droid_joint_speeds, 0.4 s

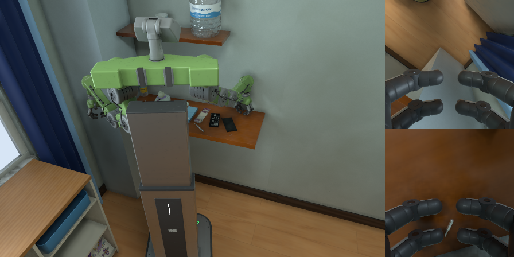R joints 28 48 -3 43 145 108 65, 587 -470 928, -1 0 -100, 62 78 0, 13, tips 18 -15 131, 18 15 130, -18 15 130, -18 -15 130. L joints 45 -15 73 61 105 165 -11, 368 483 1069, 1 0 -100, -34 94 0, 14, tips 18 15 131, 18 -14 130, -18 -14 130, -18 15 130. Torso joints 841. Base. Camera -1094 -211 2093, 79 5 -61, 3 -100 -4

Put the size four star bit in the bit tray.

[0.00, 0.07, -0.07, -0.13, 0.08, -0.17, 0.08, 0.90, 0.000, 0.000, 0.000, 0.000, 0.000, 0.000, 0.000, 0.000, 0.000, 0.000, 0.000, 0.000, 0.00, 0.00, -0.01, 0.01, 0.00, 0.00, 0.00, 0.89, 0.000, 0.000, 0.000, 0.000, 0.000, 0.000, 0.000, 0.000, 0.000, 0.000, 0.000, 0.000, 0.002, 0.000, 0.000, 0.000]
